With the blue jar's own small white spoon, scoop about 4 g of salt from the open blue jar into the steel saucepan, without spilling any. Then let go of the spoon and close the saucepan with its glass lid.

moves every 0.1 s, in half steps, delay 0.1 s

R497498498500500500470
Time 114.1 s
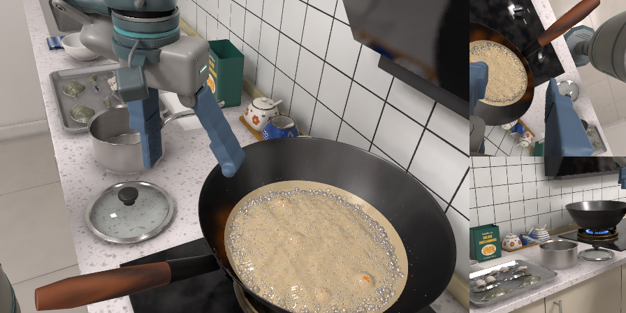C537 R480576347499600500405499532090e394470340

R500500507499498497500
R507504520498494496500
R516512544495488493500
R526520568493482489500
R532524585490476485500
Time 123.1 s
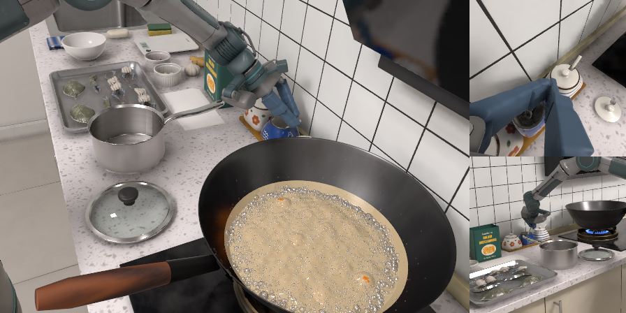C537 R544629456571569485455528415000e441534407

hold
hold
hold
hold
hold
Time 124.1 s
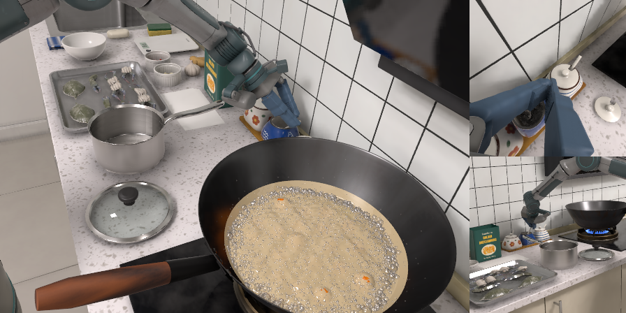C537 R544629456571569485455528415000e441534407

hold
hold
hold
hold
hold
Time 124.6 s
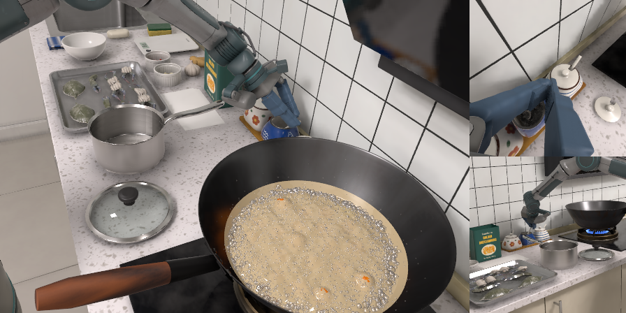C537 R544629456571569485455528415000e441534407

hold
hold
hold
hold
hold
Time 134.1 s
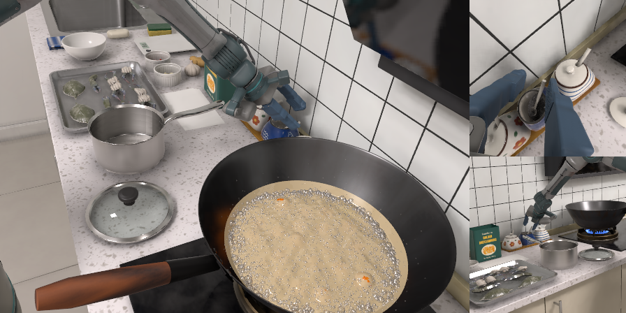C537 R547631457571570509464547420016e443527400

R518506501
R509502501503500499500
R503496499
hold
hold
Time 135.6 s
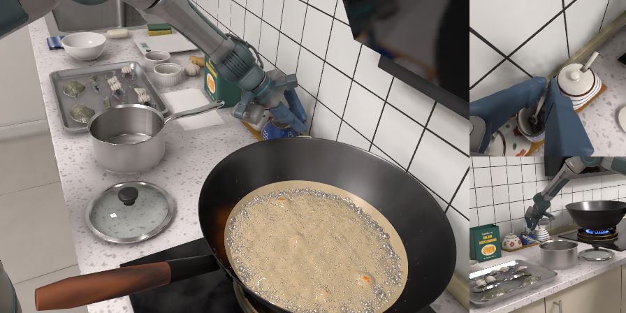C537 R549632458571569509464548420005e445530400

hold
hold
hold
hold
hold
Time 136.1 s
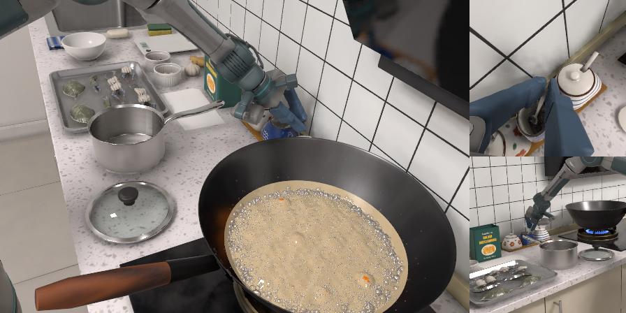C537 R549632458571569509464548420005e445530400

hold
hold
hold
hold
hold
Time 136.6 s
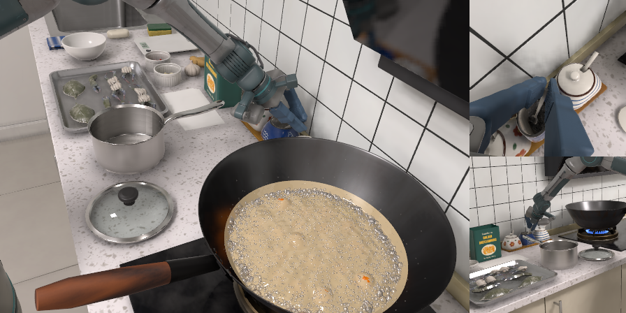C537 R549632458571569509464548420005e445530400

hold
hold
hold
hold
hold
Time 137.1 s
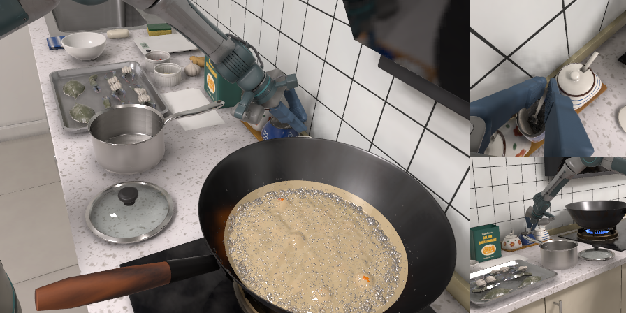C537 R549632458571569509464548420005e445530400

hold
hold
hold
hold
hold
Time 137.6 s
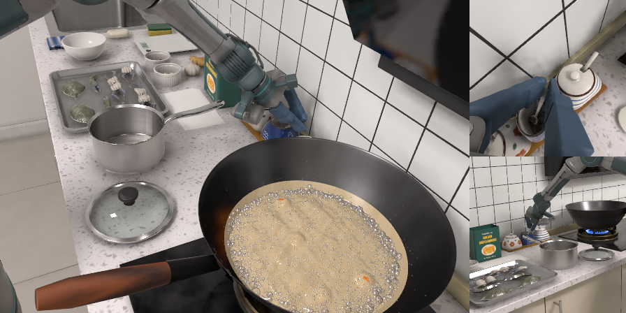C537 R549632458571569509464548420005e445530400

hold
hold
hold
hold
hold
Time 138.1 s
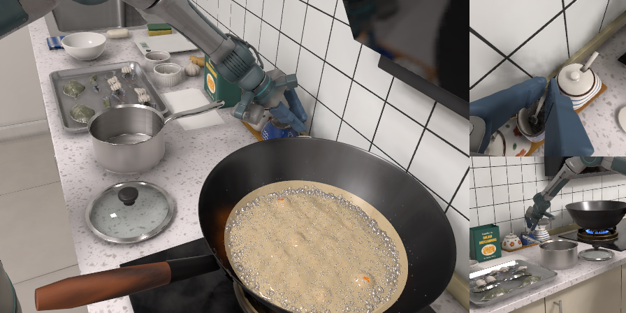C537 R549632458571569509464548420005e445530400

hold
hold
hold
hold
hold
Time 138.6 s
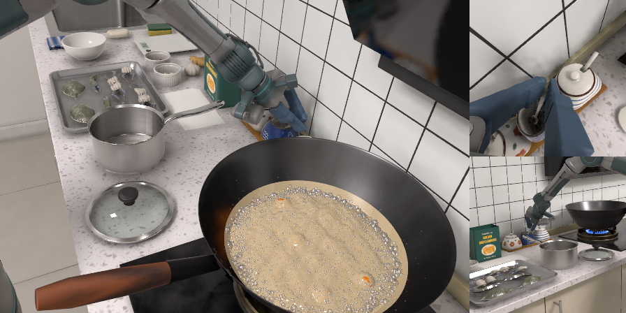C537 R549632458571569509464548420005e445530400

hold
hold
hold
hold
hold
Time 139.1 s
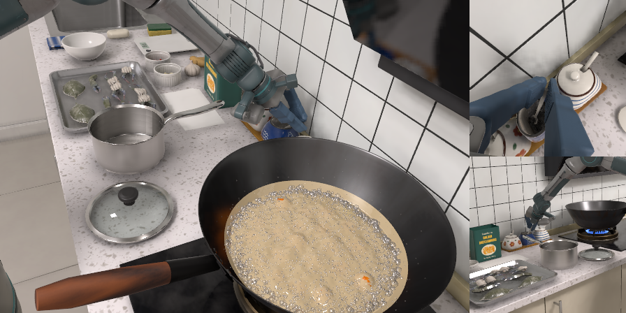C537 R549632458571569509464548420005e445530400

hold
hold
hold
hold
hold
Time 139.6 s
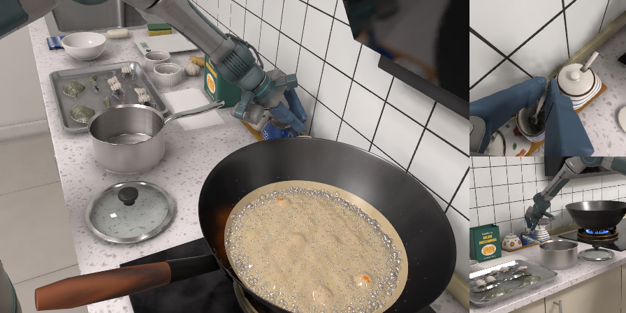C537 R549632458571569509464548420005e445530400

hold
hold
hold
R498492499496498495500
R498486499493494492500
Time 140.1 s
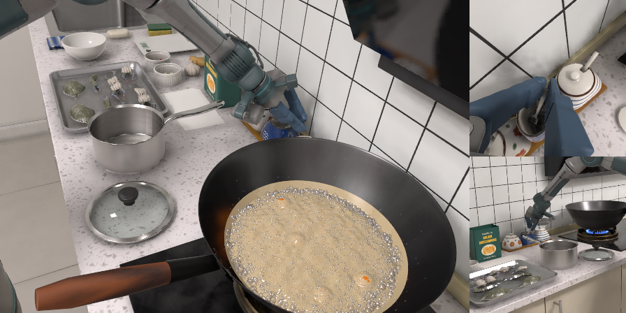C537 R549632458573568509466547419005e445530400

R497478498487488486500
R497470498480484482500
R496468500477484480500
R492472502475486476500
R490478501474486478500
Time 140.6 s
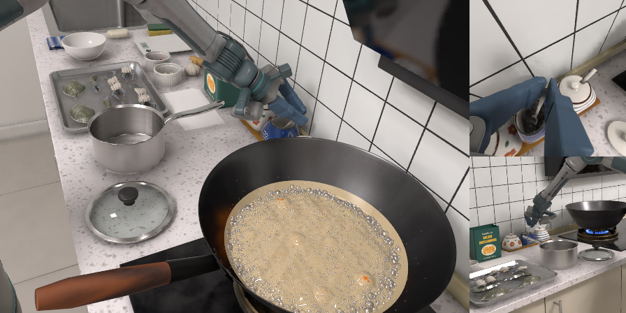C537 R549626458581558508483537408005e442527402

R491482504475488479500
R493490500480494482500
R492502502488498489500
R492510498500506500500
R492514493511512509500
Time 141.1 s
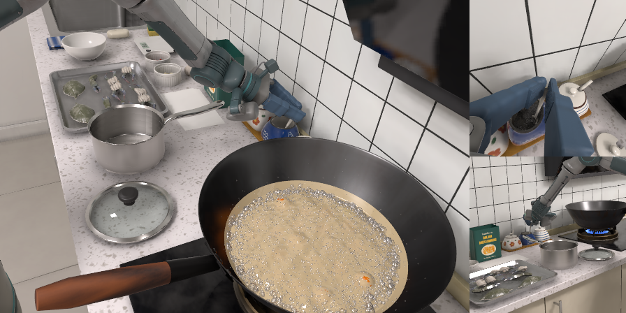C537 R547625459587550504489526404005e440529405

R493514489520516514500
R493516489524518518500
R489516491522518517500
R484514495522518515500
R480512498519520511500
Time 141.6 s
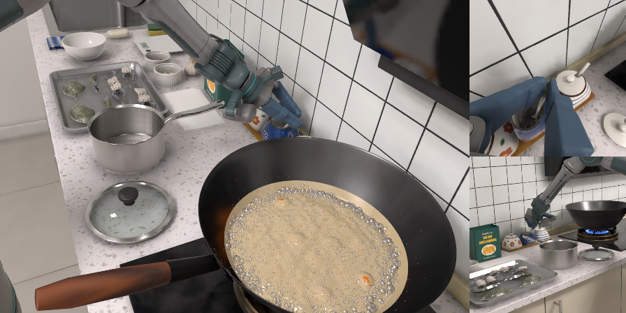C537 R545630456579561501469542415005e441529404

R479510500517518510500
R482506499518516508500
R487504495522512510500
R491502492525508512500
R495500488527504513500
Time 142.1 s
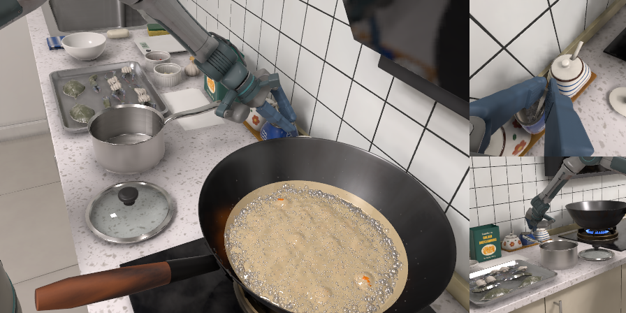C537 R542632456574567503456552427005e441527402

R500498484527506513500
R502496480526510511500
R499492478523518509500
R497486477519526507500
R494476478516532505500
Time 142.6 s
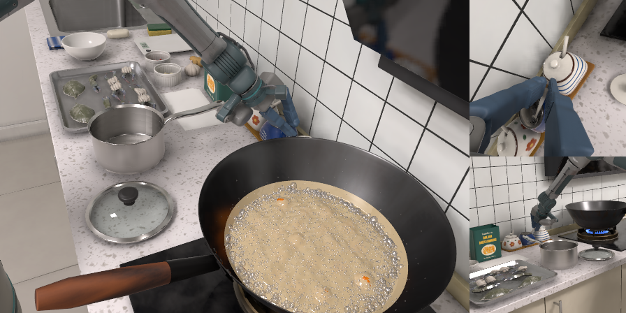C537 R543631451568573508440562450005e443522397

R492472477512532503500
R493470475513528501500
R495472476515522502500
R498476480513512501500
R499482486509506501500
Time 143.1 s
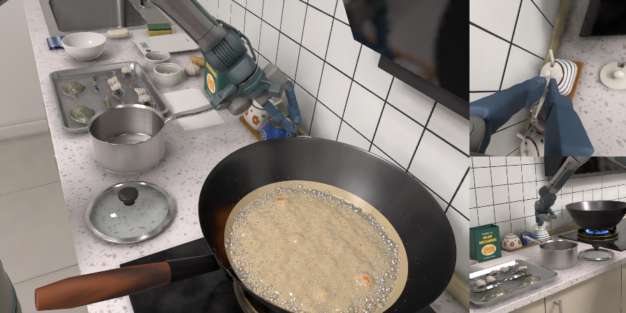C537 R542625446568573504431566469005e441517395

hold
hold
hold
R497496498
hold
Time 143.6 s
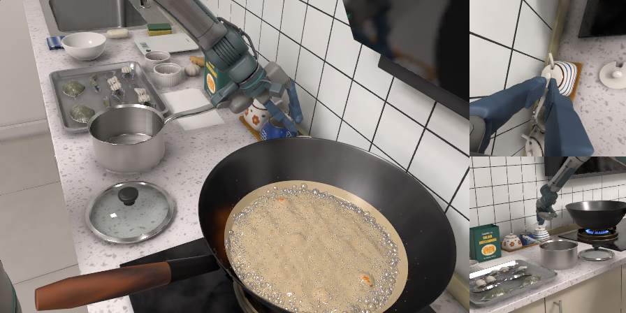C537 R542624445568573504431566471005e441516394

hold
R493492496
R487484490501498498500
R475472483499494497500
R462462478498494499500
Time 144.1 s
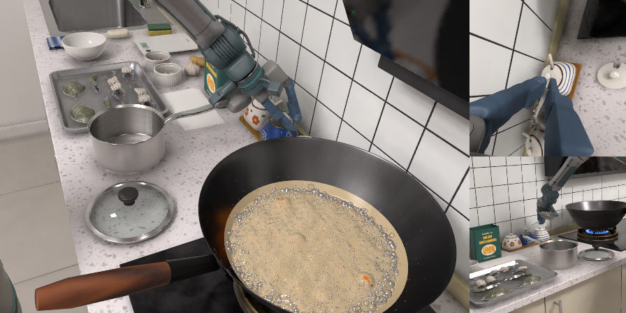C537 R539620443569572506432567469005e439512393

R442466476497494501500
R423478477497494501500
R409490478
R399496479498498499500
R396498480498498499500
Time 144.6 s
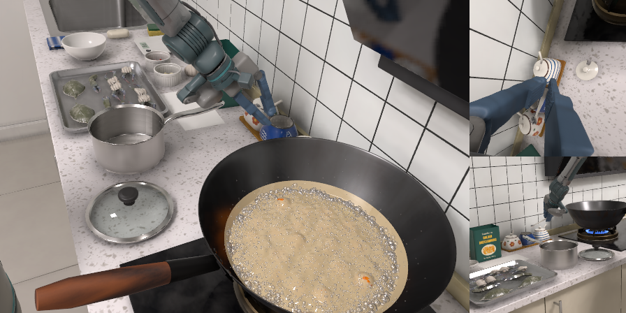C537 R520616438569572507434567466005e428499389

R396498480499496502500
R397498478
R396500480499498502500
R395500481498498499500
R396500480498498499500
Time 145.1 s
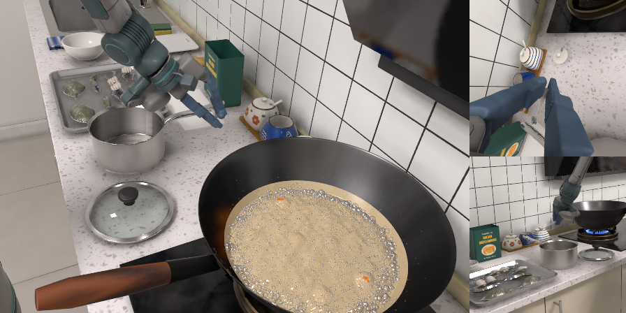C537 R490616432569572509436567463005e415489387

R396500480497498501500
R396498480497496501500
R400498482
R404498482497496498500
R421498489490496494500
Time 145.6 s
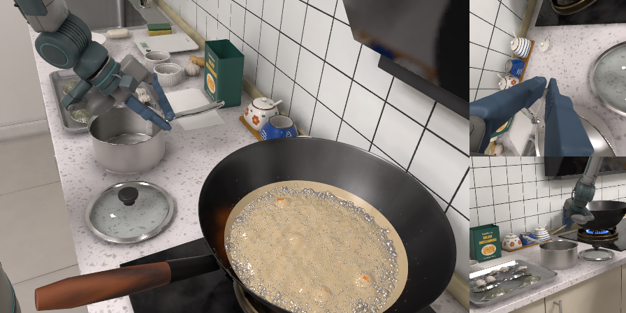C537 R464616427570571510438567459005e401483386

R442496497483494490500
R460496505476492486500
R473492510471488483500
R480490511470488480500
R480492511470490480500
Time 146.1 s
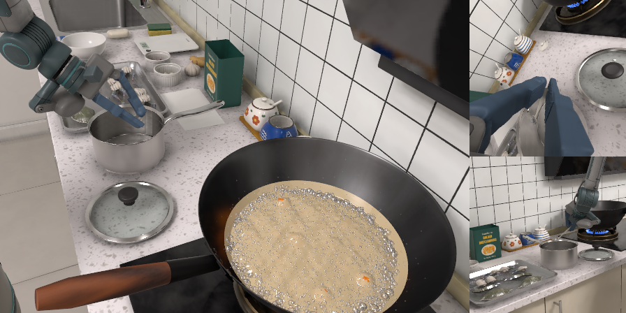C537 R456615429578562502451563440005e394486394

R480492514470490480500
R485490519470488480500
R488490521470488480500
R489492524470488480500
R489492524468488479500
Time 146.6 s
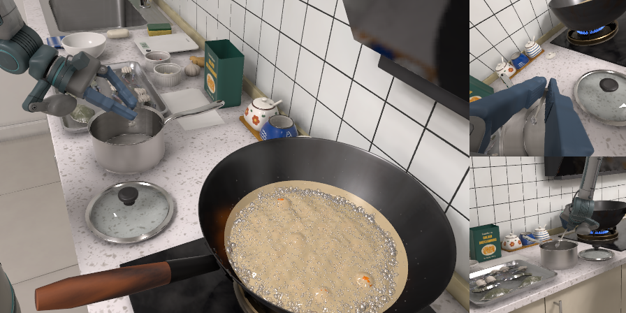C537 R452613435589545494470549418005e388493405

R489492524468488479500
R490490525471488479500
R490490525471488479500
R490490525470488480500
R488492525470488480500
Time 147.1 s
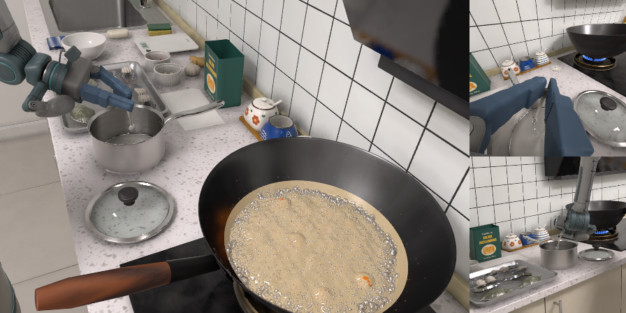C537 R449611442596527494486529405005e384503415

R488492525470488480500
R487494527470488480500
R485496526470488480500
R483496525471488479500
R482496524471488479500
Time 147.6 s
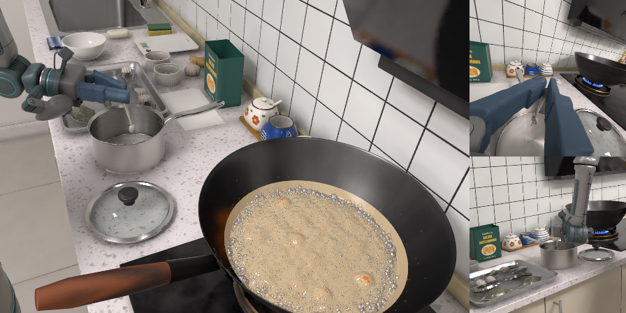C537 R445610449600508500500502400005e379513424

R482498524470488480500
R483500525470488480500
R482500527470488480500
R482500524470488480500
R481504521470488480500
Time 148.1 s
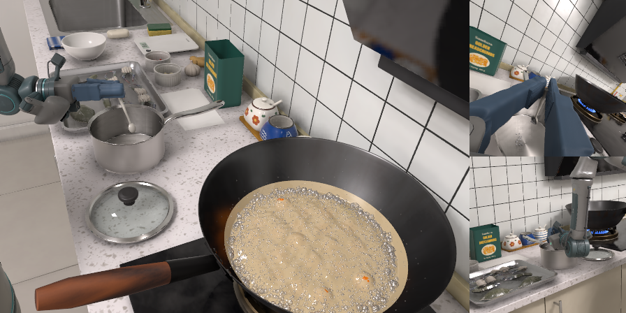C537 R440610456599491511508473404005e376523430

R482508520470488480500
R482510520470488480500
R480510519470488480500
R481510517472488481500
R485508514477490484500
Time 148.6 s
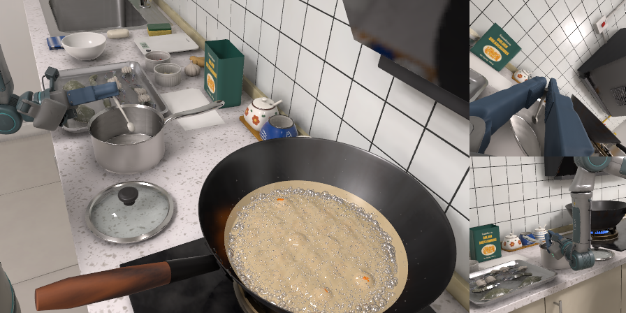C537 R434614462594478526510446416005e374533434

R490504510484494488500
R495502504491496492500
hold
hold
hold
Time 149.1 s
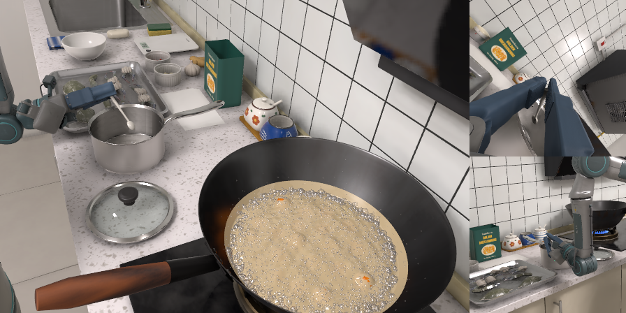C537 R433614464592475531510439422005e374536435

hold
hold
R504498498
hold
hold
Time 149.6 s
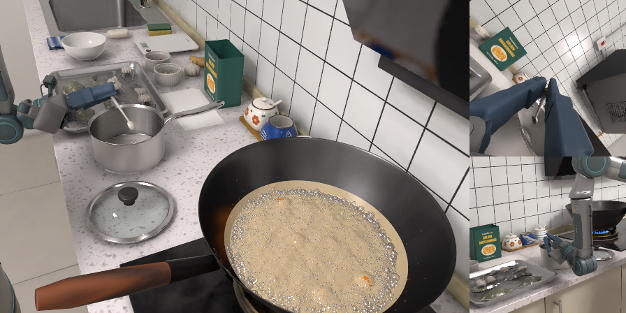C537 R433615464592475531509439421005e374536435

R502498497
hold
R502496497501502503500
R505488496504504505500
R509478492510506506500
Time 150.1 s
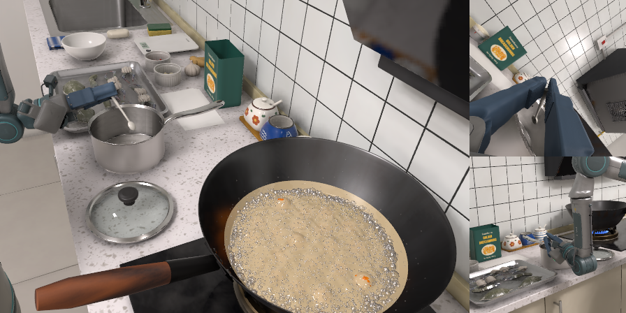C537 R434614464593476529509440421005e374535435

R515464486519512511500
R522456482525516517500
R526450483526518519500
R531452483527520518500
R544460484528520519500
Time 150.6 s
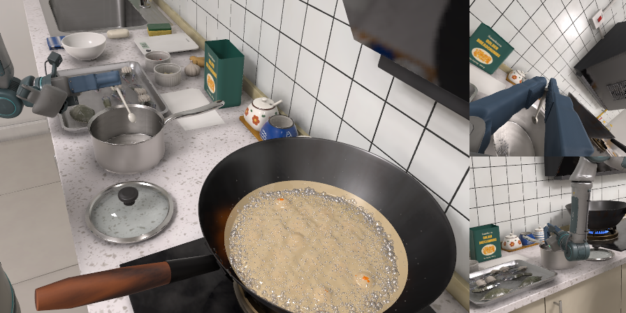C537 R440603460598485511504459409005e376520428

R559472486528520519500
R572478484528518519500
R578482485528518519500
R580484486526518519500
R582486490525516517500
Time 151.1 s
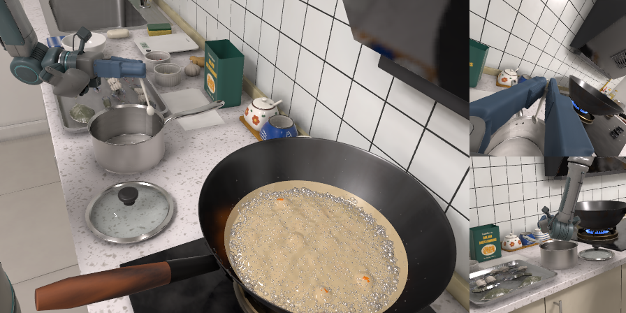C537 R461597457599504490491485402005e387510421

R590492492523514516500
R600496495520512514500
R605500498518512513500
R607502502516510512500
R609504503515508511500
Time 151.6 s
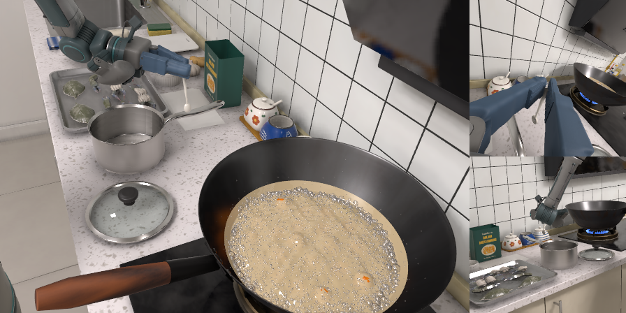C537 R485598457597517481481500402005e403509416

R609502503516508509500
R607502502516510509500
R606504504515510511500
R608504505516508512500
R608502505517508510500
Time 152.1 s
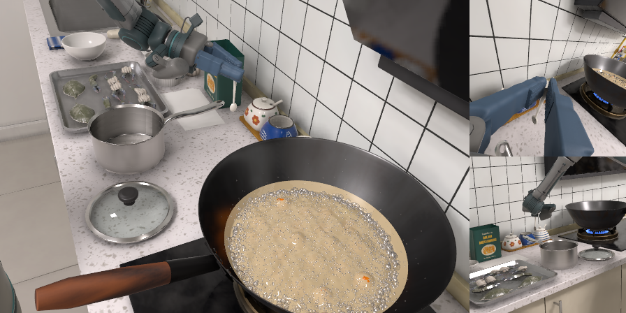C537 R515599458592530475470511405005e419516413

R606504504516508509500
R600512502516508509500
R585528501519510511500
R568544498519510511500
R549558496515508511500
